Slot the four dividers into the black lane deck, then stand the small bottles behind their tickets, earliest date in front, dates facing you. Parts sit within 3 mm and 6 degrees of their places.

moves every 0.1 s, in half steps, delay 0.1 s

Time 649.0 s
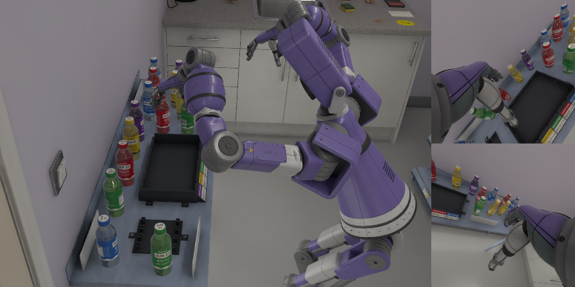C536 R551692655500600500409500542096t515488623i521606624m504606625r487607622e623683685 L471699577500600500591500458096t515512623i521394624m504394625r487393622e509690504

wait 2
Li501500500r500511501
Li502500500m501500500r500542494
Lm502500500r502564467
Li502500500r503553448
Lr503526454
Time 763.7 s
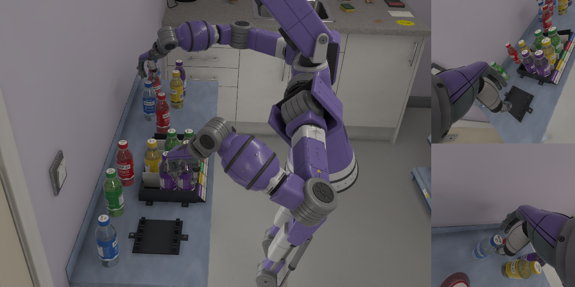C536 R439723675499600501426498567039t515520624i523574625m506574625r490541566e530678681 L484711503500600500583500444039t515480625i524426626m506426625r490460566e564693460

R500526500t500503500i500497500m500497500
R500522500t500505500i500495500m500495500
R500514500m500495500
R500508500t500504500i500495500m500495500
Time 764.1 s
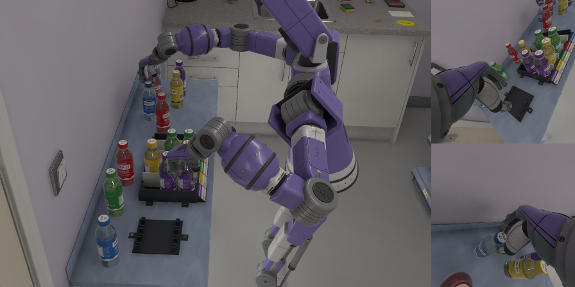C536 R438728675499600501426498567032t515523624i523571625m506571625r490541566e530680681 L484711503500600500583500444039t515480625i524426626m506426625r490460566e564693460

R500506500t500504500i500495500m500495500
Rt500504500i500495500m500499500
Rt500503499i500499499m500498499
Rt501511497i499496498m500495497r500500498
Rt501518494i499492497m500490496r500500497
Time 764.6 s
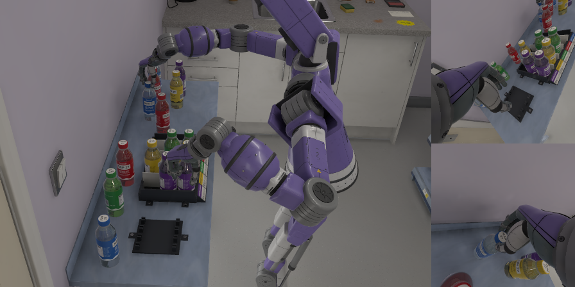C536 R438729675499600501426498567027t515526625i524567626m506568626r490541566e530681680 L484711503500600500583500444039t515480625i524426626m506426625r490460566e564693460

R500496500t502520494i499490497m500489496
R500488500i499490498r500500497
R500470500500496500500r500500497e501480504
R500448500500492500500e504470507
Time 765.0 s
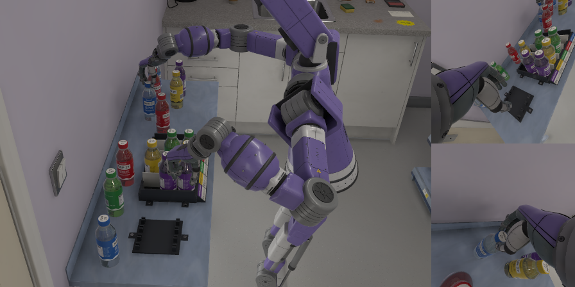C536 R439729675499600501426499567024t515528624i524567625m506567625r490541563e530681680 L484711503500600500583500444039t515480625i524426626m506426625r490460566e564693460

R500420500500486500500r500500497e506464509
R500396500498478501500e508456508
R501376498498472501500e510446506
R505372495500466500500r500501497e509446504
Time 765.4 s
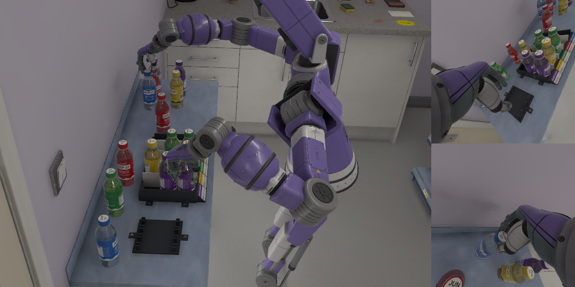C536 R438713675499600501419499558024t516527624i524567625m506567625r490541559e531673682 L484711503500600500583500444039t515480625i524426626m506426625r490460566e564693460

R516378481500462500500e512450505
R528398466500460500500e517460510
R549422442500458500500r499501499e526474520
R564456421500460500500e531490525
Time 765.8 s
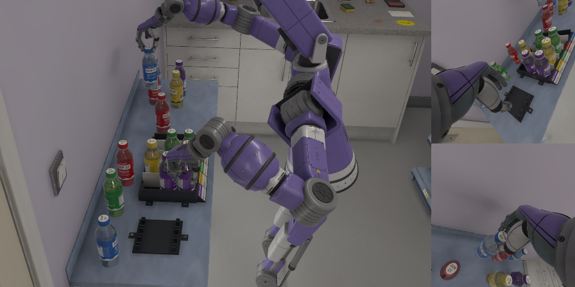C536 R442687671499600501406498533024t516527624i524567625m506567625r490542556e534663684 L484711503500600500583500444039t515480625i524426626m506426625r490460566e564693460

R578476403500462500500e532498527
R587488392498460499500e529502523
R592502386497460497500e522506519
R590500387498460499500e513500511
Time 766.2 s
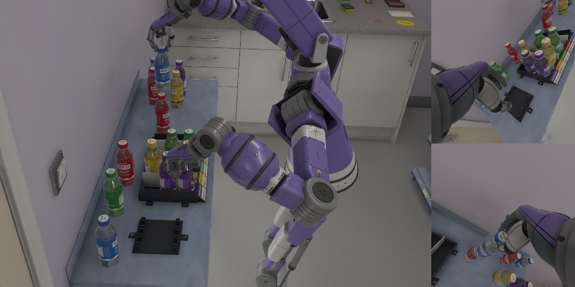C536 R458681651498600501400498503024t516527624i524567625m506567625r489542556e541662690 L484711503500600500583500444039t515480625i524426626m506426625r490460566e564693460

R585510392499460498500e506504507
R579520400499460498500e501508502
R562544421498462499500
R547572442498460499500
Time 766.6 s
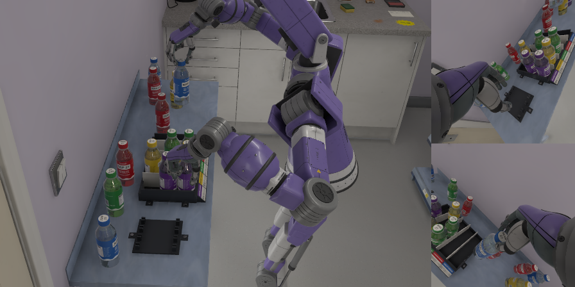C536 R477683628498600501404498473024t516527624i524567625m506567625r489542556e543663691 L484711503500600500583500444039t515480625i524426626m506426625r490460566e564693460

R528600466499460498500
R514618482499462498500
R506622490498466499500e516564514
R503618497498470499500e517558510
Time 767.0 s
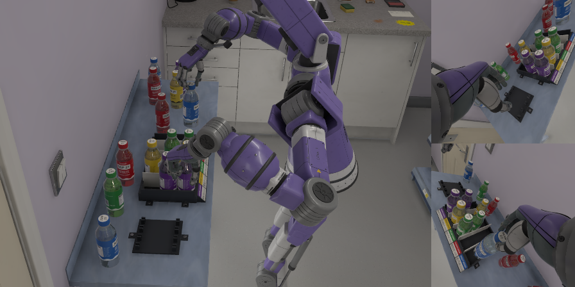C536 R484703619498600500416499446024t516527624i524567625m506567625r489542556e545674694 L484711503500600500583500444039t515480625i524426626m506426625r490460566e564693460

R502592499498476499500e514546505
R500566500500484500500e509532502
R500544500500492500500e504520501
R502526499500496500500
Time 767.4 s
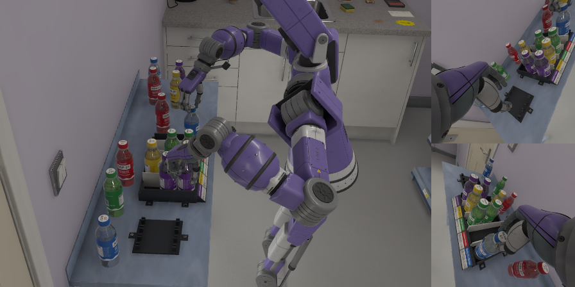C536 R485724619499600499427499431024t516527624i524567625m506567625r489542556e547684695 L484711503500600500583500444039t515480625i524426626m506426625r490460566e564693460

R500510500
R500504500t501515496i499493498m500493498
R500502500t500505499i500498499m500498499
Rt500499500i500501500m500501500
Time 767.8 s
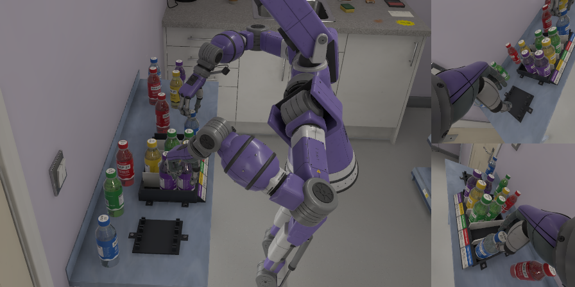C536 R485728619499600499429499430024t516527624i524567625m506567625r489542556e548686695 L484711503500600500583500444039t515480625i524426626m506426625r490460566e564693460

Rt500499500i500501500m500501500
R500502500t500498500i500502500m500502500
Rt500498500i500503500m500502500
Rt500495500i500505500m500505500r500499502
Rt500495500r500499505
Rt500497500i500503500r501498506
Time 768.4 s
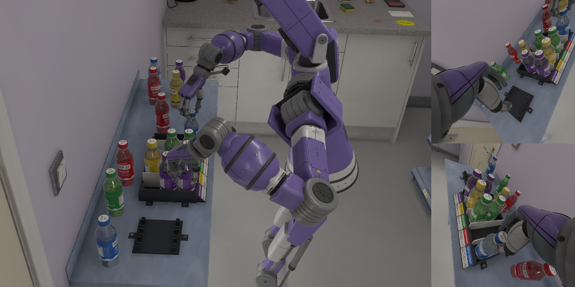C536 R485729619499600499429499430032t516523624i524571625m506570625r489542556e548686695 L484711503500600500583500444039t515480625i524426626m506426625r490460566e564693460

Rm500502500r501498506
Rm500501500r501499505
Rr500500504
R502492499
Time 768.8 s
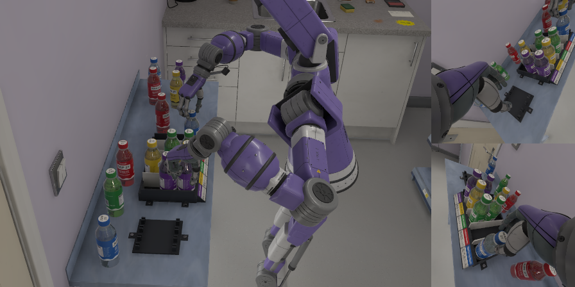C536 R485729619499600499429499430038t515520624i524573625m506574625r490540564e548686695 L484711503500600500583500444039t515480625i524426626m506426625r490460566e564693460

R501484502500502500500
R493472514500510500500
R483464529500518500500
R472466557500528500500
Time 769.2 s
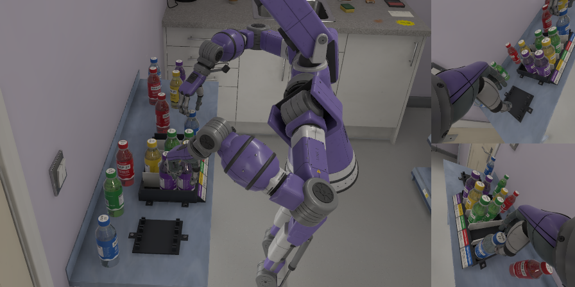C536 R484725620499600499426499432038t515520624i524573625m506574625r490540566e548685696 L484711503500600500583500444039t515480625i524426626m506426625r490460566e564693460

R458474584500538500500
R449486605500546500500
R444496614500548500500
R441500619500548500500e515490509
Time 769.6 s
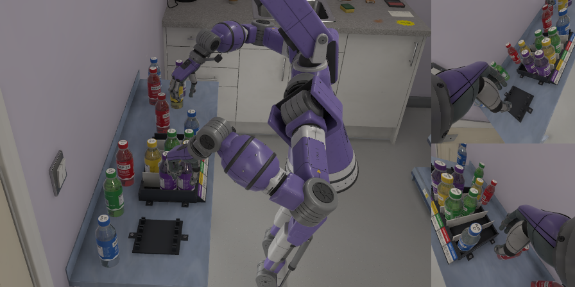C536 R476720636499600499411499454038t515520624i524573625m506574625r490540566e552682698 L484711503500600500583500444039t515480625i524426626m506426625r490460566e564693460

R440500617502548501500
R442500617502548501500
R441500621500550500500
R439500622500548500500
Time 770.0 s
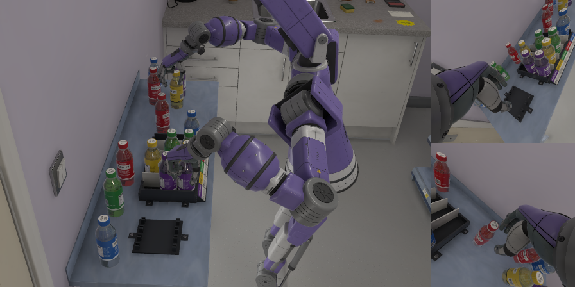C536 R464720659499600500401499485038t515520624i524573625m506574625r490540566e554681699 L484711503500600500583500444039t515480625i524426626m506426625r490460566e564693460

R439500620502548501500
R440500617502548501500e461490477
R442502615502548501500e450488468
R448506601502544501500
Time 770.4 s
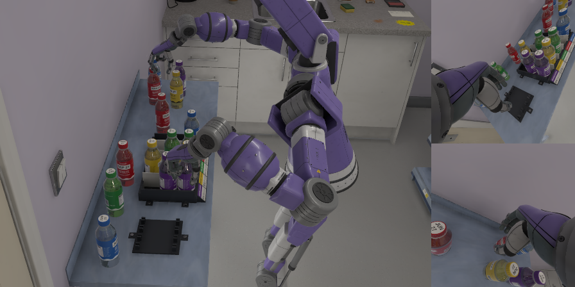C536 R450720688499600499403500525038t515520624i524573625m506574625r490540566e547680696 L484711503500600500583500444039t515480625i524426626m506426625r490460566e564693460

R459510579502536501500
R472514551504526501500
R486510524504514501500
R492506510502506501500
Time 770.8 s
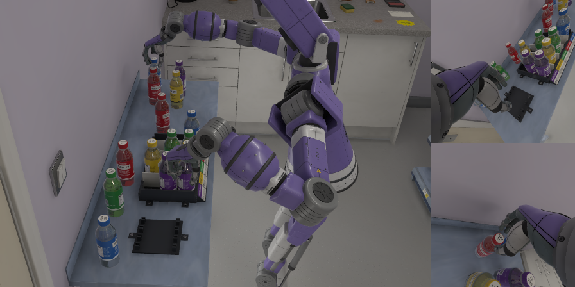C536 R441722706499600500414500551038t515520624i524573625m506574625r490540566e537679688 L484711503500600500583500444039t515480625i524426626m506426625r490460566e564693460

hold
hold
hold
hold
R500508500
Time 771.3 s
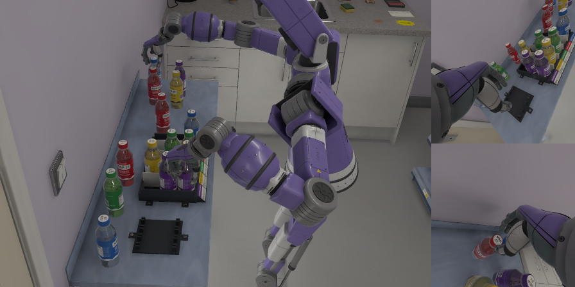C536 R440722707499600501415499553038t515520624i524573625m506574625r490540566e536679687 L484711503500600500583500444039t515480625i524426626m506426625r490460566e564693460

R500518500
R499524498
R498524499t500502500i500498500m500497500
R498520501t500504500i500496500m500495500
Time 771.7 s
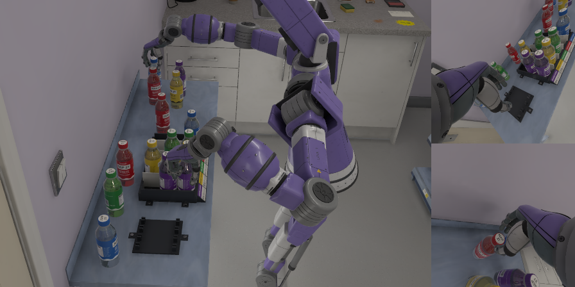C536 R440726707499600501415499553038t515520624i524573625m506574625r490540566e536681687 L484711503500600500583500444039t515480625i524426626m506426625r490460566e564693460

R500516500i500496500m500495500
R500508500t499504500i500496500m500495500
Rt499503500i500496500m500495500
R500502500t500503500i500496500m500495500
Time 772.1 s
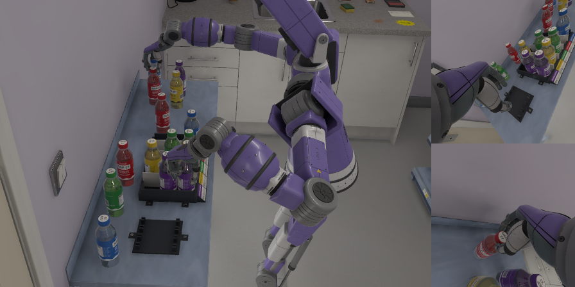C536 R440729707499600501415499553030t515524624i524569625m506569625r490540566e536683686 L484711503500600500583500444039t515480625i524426626m506426625r490460566e564693460

Rt500504500i500496500m500500499
Rt500499500i499495500
Rt500504499i499499500m500496499
Rt501511497i499495498m500491498r500500498
Rt501513497m500493498r500500497
Rt502515496i499494498m499492497
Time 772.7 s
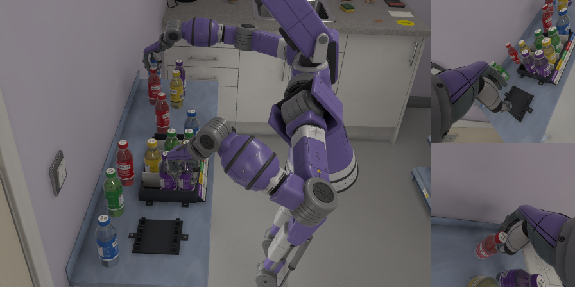C536 R440729707499600501415499553025t515525624i524566625m507566625r490540566e536683686 L484711503500600500583500444039t515480625i524426626m506426625r490460566e564693460

R500496500r500500497
R502490499r500500497
R503478495t501515496i499494498
R503462489500496500500t501517496i499492498m500491497r500500497
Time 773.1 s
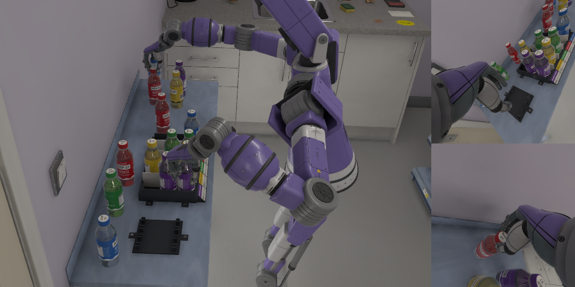C536 R440729707499600501415499553024t516526624i524566625m506566625r490540562e536683687 L484711503500600500583500444039t515480625i524426626m506426625r490460566e564693460

R510446475500492500500t501519495i499491498m500490497
R516432460500490500500t501520494m500490496r500501497
R523418446500486500500m500489496e524464520
R526410435500484500500r500501498e524460519
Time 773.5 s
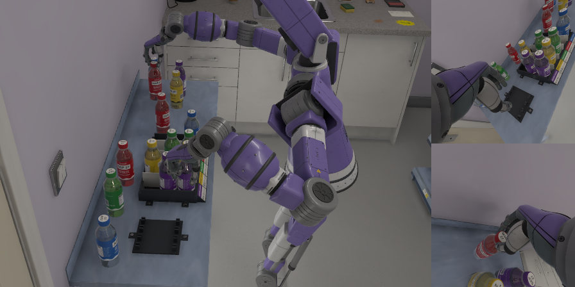C536 R442719702499600501413498549024t516527624i524566625m506566625r490541559e539679689 L484711503500600500583500444039t515480625i524426626m506426625r490460566e564693460

R530406426498482501500t500520494r500501498e519462516
R531408423498480499500e513466509
R533406423499478498500e507464502
R533408421499478498500e503462497
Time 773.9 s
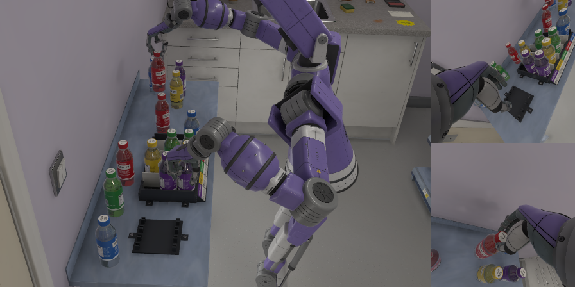C536 R448699687498600501407498536024t515527624i524565625m506566625r490542556e543671693 L484711503500600500583500444039t515480625i524426626m506426625r490460566e564693460

R534416417499480498500e500464494
R536428410499480498500e498468492
R537446405498478499500
R541462398498478499500
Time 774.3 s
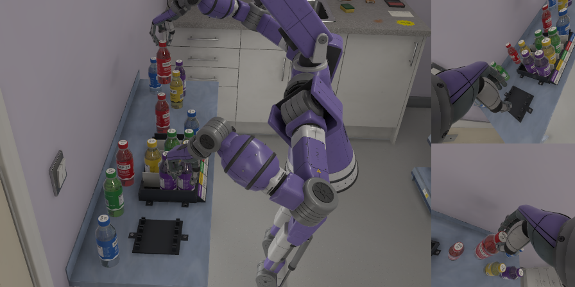C536 R455683672498600501403498523023t515527624i524565625m506566625r490542556e544663692 L484711503500600500583500444039t515480625i524426626m506426625r490460566e564693460

R543478391499480498500
R545488389500480500500
R546496386498478501500e483488484
R546498386498480499500e480486478
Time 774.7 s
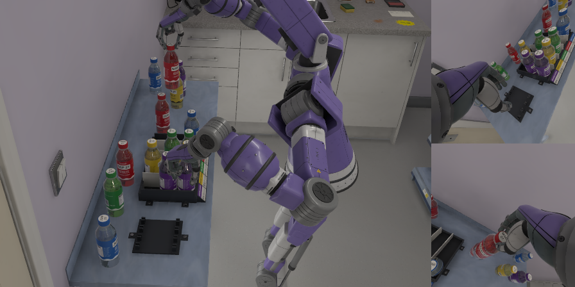C536 R466676646498600501400498506023t515527624i524565625m506566625r490542556e542661690 L484711503500600500583500444039t515480625i524426626m506426625r490460566e564693460

R548498384499480498500e471486470
R546500386499480498500e468486467
R543508391499478498500e466490466
R539518405500478500500e469498469
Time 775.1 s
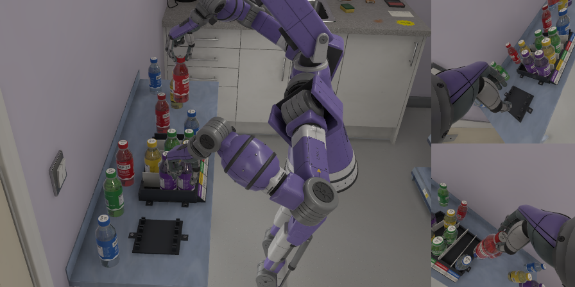C536 R476677621498600500400498490024t515527624i524565625m506566625r490542556e536658684 L484711503500600500583500444039t515480625i524426626m506426625r490460566e564693460

R530540426498480501500e476516480
R522562449498480499500e483532492
R515588469499480498500e493550506
R507604486500480500500e502564514
